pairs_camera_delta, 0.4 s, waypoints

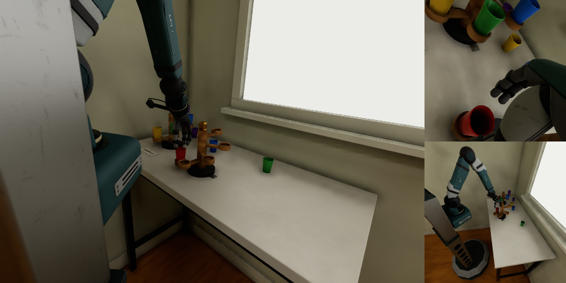R -121 7 772, -9 97 21, 30 -18 94, 63, tips 15 8 125, 21 86 125, 4 86 125. Base. Camera 367, 6 -94 -33

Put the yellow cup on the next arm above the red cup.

position x=+52 y=-38 z=+35 rotation rx=-3.6 ry=-3.4 rz=-3.9 grip=+1 thumb thumb_x=+0 thumb_y=+0 thumb_z=+0 index index_x=+0 index_y=+0 index_z=+0 middle middle_x=+0 middle_y=+1 middle_z=+0 | base forward=+0 left=+0 turn_left=+0.0
